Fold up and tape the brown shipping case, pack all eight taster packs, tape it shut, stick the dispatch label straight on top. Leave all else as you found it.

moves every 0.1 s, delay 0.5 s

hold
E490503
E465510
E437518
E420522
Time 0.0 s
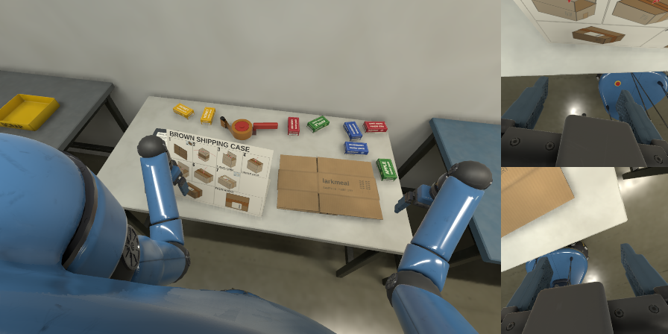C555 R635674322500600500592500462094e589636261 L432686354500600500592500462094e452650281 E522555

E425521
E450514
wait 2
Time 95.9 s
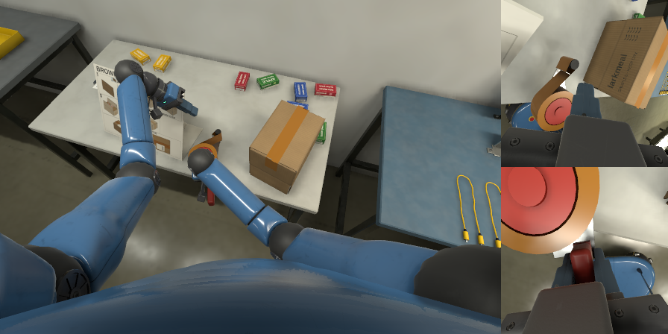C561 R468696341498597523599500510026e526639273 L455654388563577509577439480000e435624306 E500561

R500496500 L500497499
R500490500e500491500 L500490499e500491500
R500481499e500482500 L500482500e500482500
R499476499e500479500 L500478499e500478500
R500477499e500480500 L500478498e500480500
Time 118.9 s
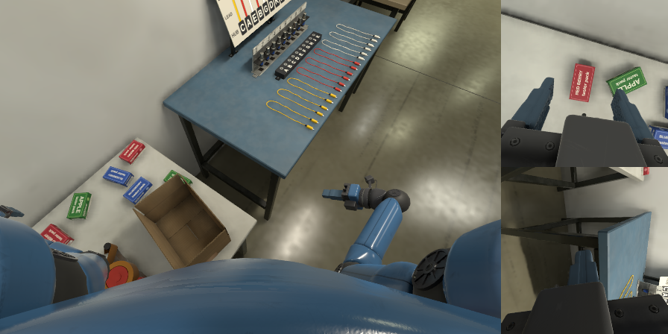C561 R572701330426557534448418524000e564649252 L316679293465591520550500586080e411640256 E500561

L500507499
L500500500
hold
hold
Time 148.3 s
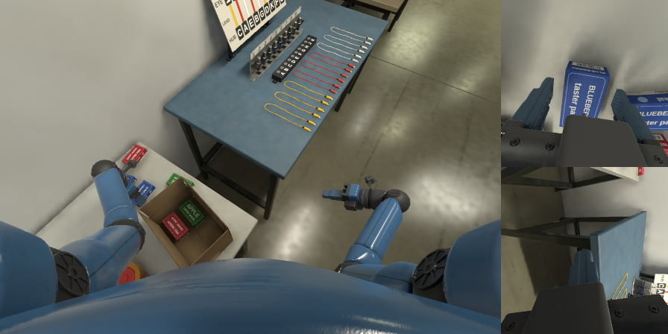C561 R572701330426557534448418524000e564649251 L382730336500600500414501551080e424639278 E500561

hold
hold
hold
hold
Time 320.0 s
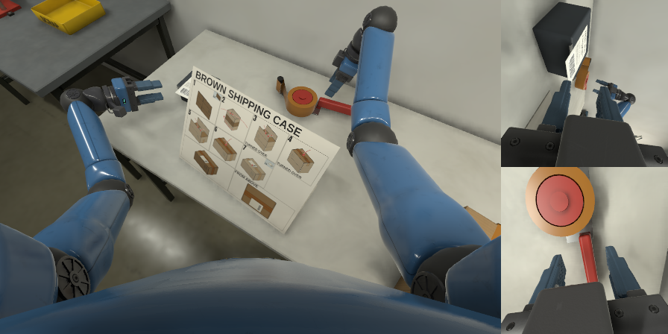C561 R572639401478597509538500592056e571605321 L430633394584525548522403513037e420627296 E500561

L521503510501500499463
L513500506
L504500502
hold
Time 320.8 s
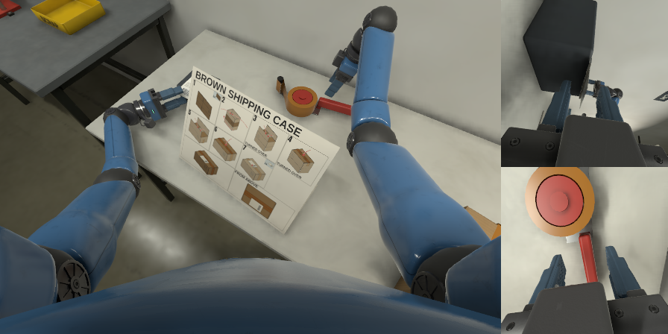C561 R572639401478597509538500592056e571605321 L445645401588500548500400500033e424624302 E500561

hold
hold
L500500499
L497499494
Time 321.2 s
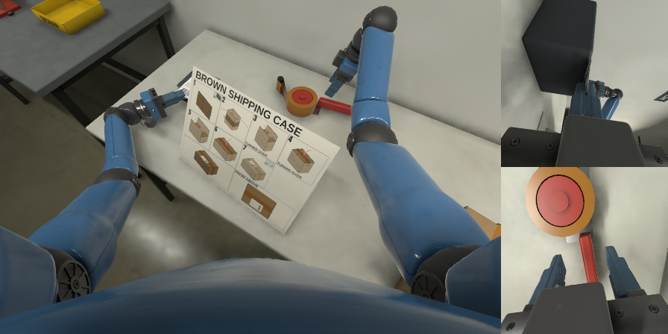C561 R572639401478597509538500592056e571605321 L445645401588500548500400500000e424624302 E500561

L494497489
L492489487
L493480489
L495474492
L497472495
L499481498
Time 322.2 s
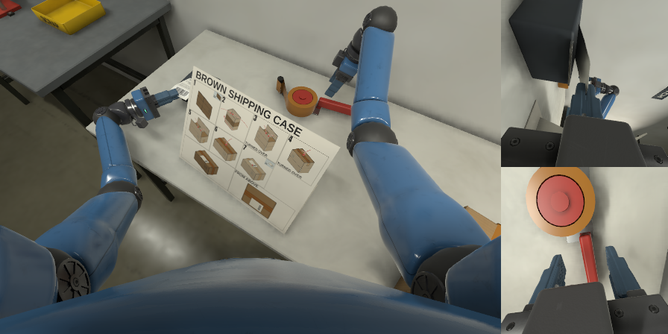C561 R572639401478597509538500592056e571605321 L441636396587501548501400500000e424630295 E500561

R472473513505496504484 L508465495497489501500
R466467515506496504500 L510458492497487501500
R464465515505495505479 L510456491496487501500
R463465514505495505500 L509455492496486500500
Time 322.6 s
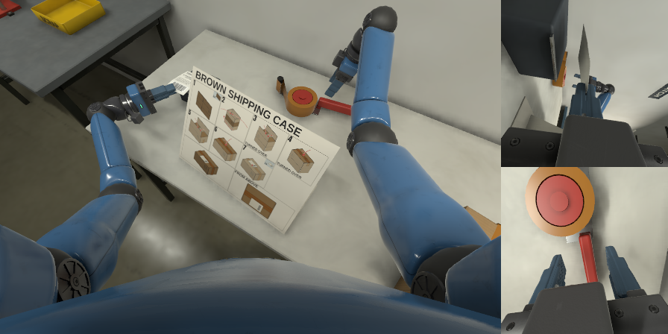C561 R572639401478597509538500592056e571605321 L441633395587500549500400500000e424630295 E500561

R463465513506495505495 L510456492496486500500
R463465511506495505500 L512458490496487501500
R463464508506495505500 L514459488496487501500
R463464503506495506500 L517462484496487501500
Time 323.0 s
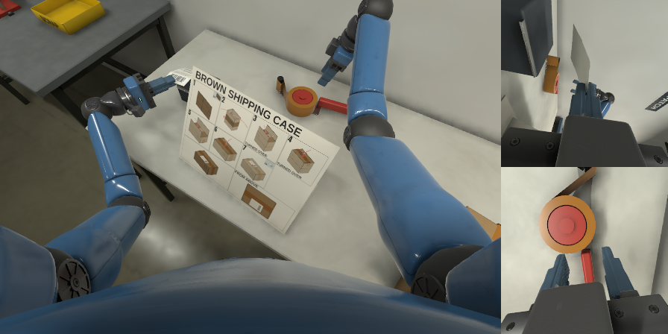C561 R560627407473595514533496594034e566598325 L444618393579505562502400505000e430637286 E500561

R463463500506495506500 L521465482496486501500
R464463499506495505500 L524469480496486501500
R463464497505496505500 L526472478496487501500
R463463495505495505500 L526474477496487501500
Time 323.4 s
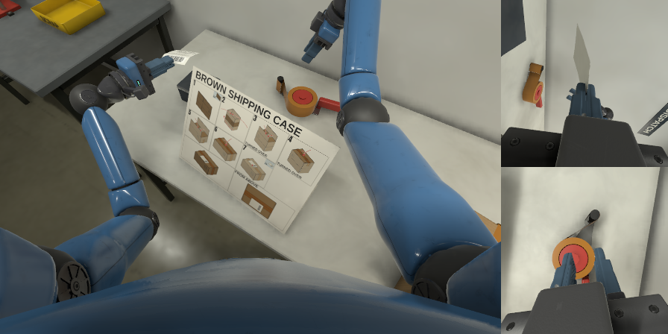C561 R541610413463591520525489596028e560591329 L450597388562511578501401513000e435639283 E500561

R463463494506495505500 L525475477496487501500
R464463492506495505500 L516483484498491500500
R466463488505495505500 L506494494
R466463485505495506500
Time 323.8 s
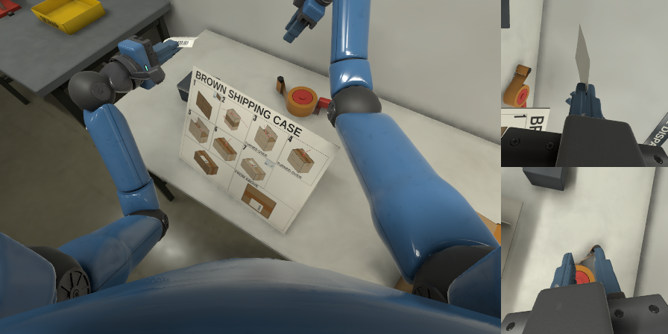C561 R527595413456586525520483596028e554586330 L459584380546517587500402519000e442639285 E500561

R466464483506495506500
R467465480506495505500
R469465477505495505500
R470465476505495505500
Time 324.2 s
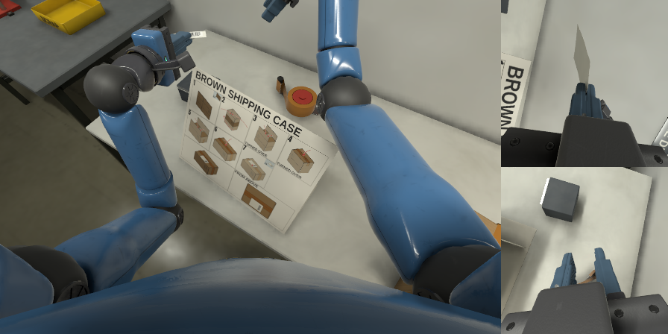C561 R508577408446580528513475596028e546581331 L468575372531521593497403523000e449638289 E500561

R470466477506495505500
R480477485504497503500
hold
R499499500
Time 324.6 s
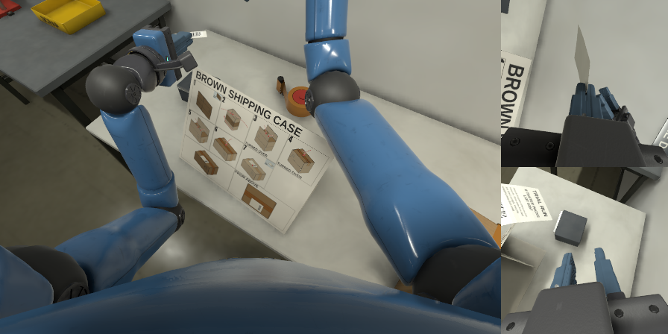C561 R495563401439573531509468594028e540579331 L468575372532521593497403523000e449638289 E500561

hold
hold
hold
B499500499
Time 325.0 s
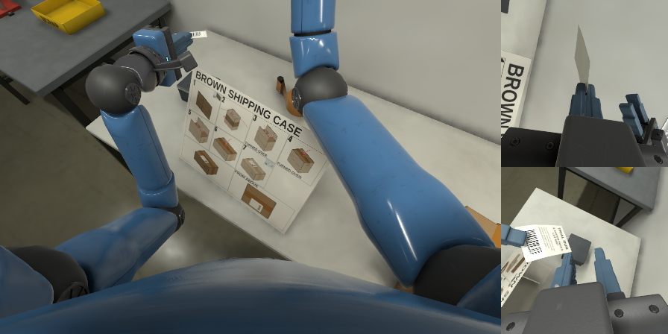C561 R485551393434568532506462592028e535577330 L468575372532521593497403523000e449638289 E500561

B497498493
B492494483
B487491474
B483488465
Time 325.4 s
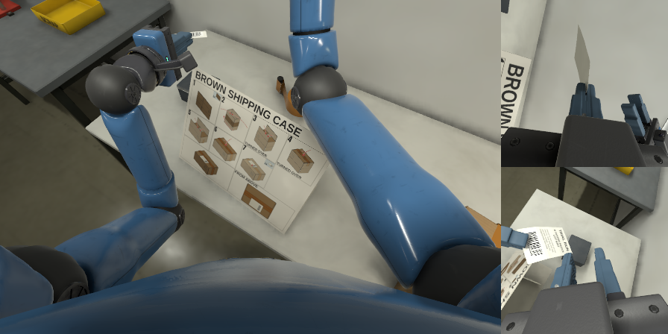C561 R485551393433568532506463593028e535577330 L468575372532521593497403523000e449638289 E500561

L503497497500499501500 B479486456
L501498498 B475484448
L500499498500500500500 B471482441
B468480435
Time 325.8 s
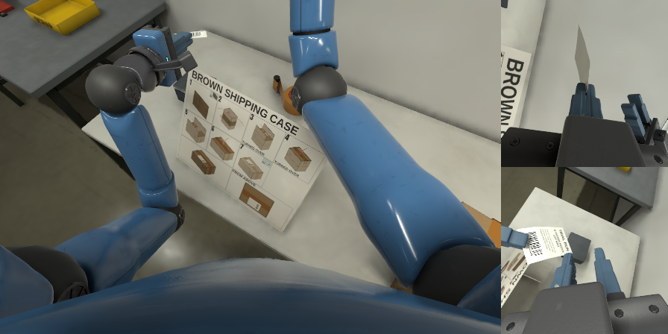C561 R485551393434568531506463593028e536577329 L468576372532521592497403523000e450638288 E500561

B466479430
B464478426
B463477423
B462477422
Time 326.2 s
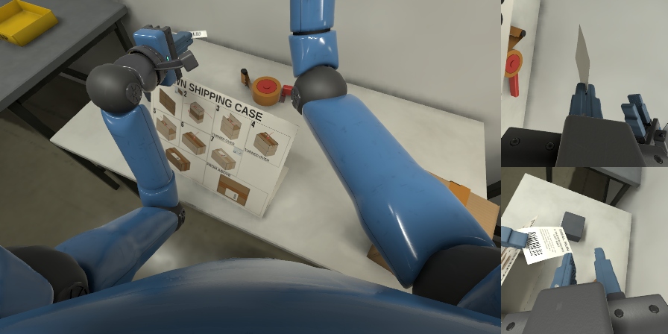C561 R485551393433568531506463593028e539577327 L468575372531521593498403523000e452637288 E500561

B462477422
B462477423
B463477425
B465478428
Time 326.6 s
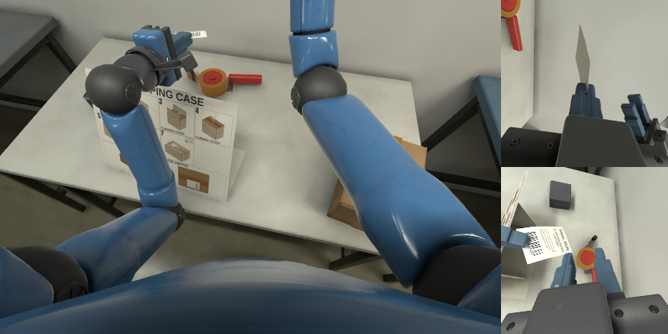C561 R485551393433568531506463593028e540577327 L468575372531521593498403523000e452637288 E500561

B468480433
R499500500500500500500 B470482438
B473483445
B478485452
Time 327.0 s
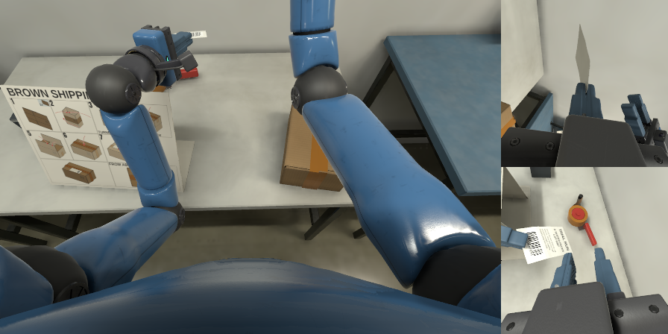C561 R485551393433568531506463593028e539577327 L468575372531521593498403523000e452637288 E500561

B482487460
B485490469
B490493479
B495497489
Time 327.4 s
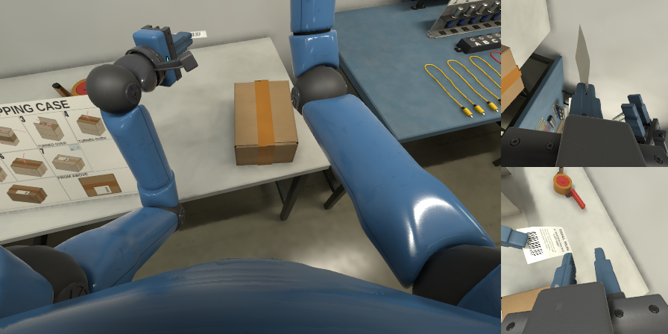C561 R485551393433567531506463593028e538577328 L467575372531521593498403523000e451637289 E500561

hold
hold
hold
hold
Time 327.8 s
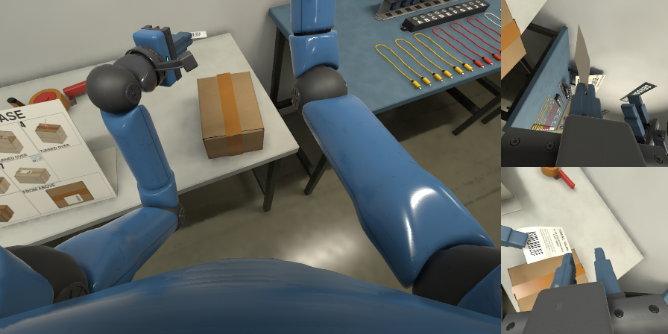C561 R485551393433567532506463593028e535577330 L467575372531521593498403523000e448638290 E500561

hold
hold
hold
hold
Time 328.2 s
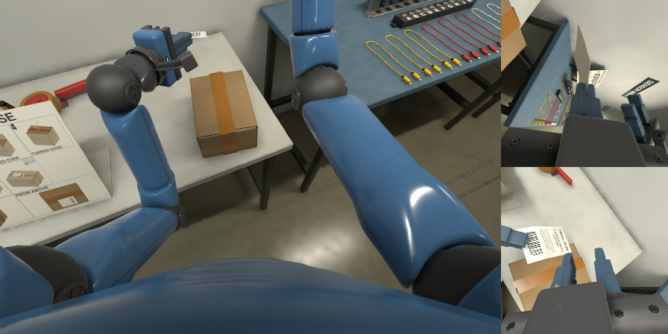C561 R485551393433568531506463593028e536577330 L468575372531521593497403523000e450637289 E500561

hold
hold
R501522499498499499500 L501519499
R502545498496498498500 L502538499
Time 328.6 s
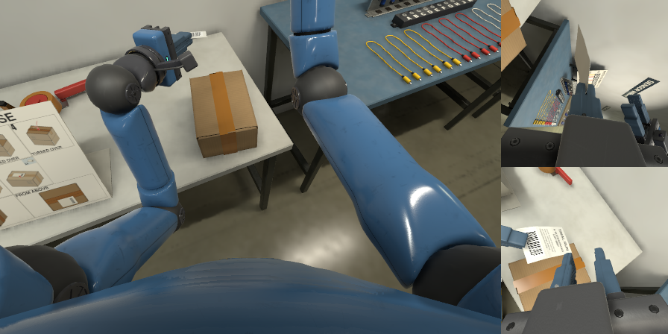C561 R485551393433567532506463593028e535577330 L468575372531521593498403523000e449637289 E500561

R502554498495497496500 L502545500
R502552498495497495500 L502544500
R502553498494497495500 L501544500500501500500
R502553498494497495500 L501544499
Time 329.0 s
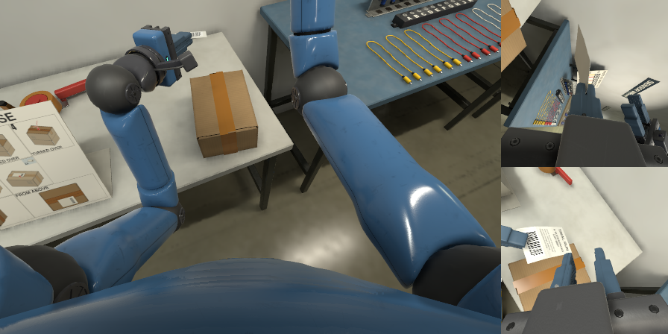C561 R485552393433568531506463593028e536579330 L468576372531521593498403523000e449639286 E500561

R502552498494497494500 L502544499
R502552497493496493500 L502541499
R503553496491495493500 L501525499
R503553497490495492500 L500508500
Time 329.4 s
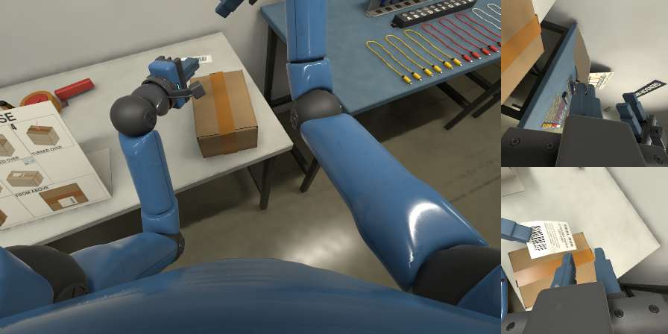C561 R486576392436574523500470595028e537592325 L469596372531521593498403523000e449647266 E500561

R503553497489494491500
R504548496489493491500
R503528497493496494500
R501508498
